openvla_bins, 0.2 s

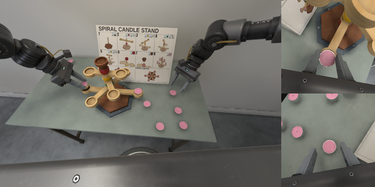R 195 -35 593, -38 76 53, -65 -63 43, 56. L -283 -50 537, 49 42 77, 18 81 -56, 36. Base. Head -4 55. Camera 1268, 0 -57 -82

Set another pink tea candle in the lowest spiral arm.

124 140 139 128 128 128 130 129 132 133 128 128 128 61 128 128 128 128 128
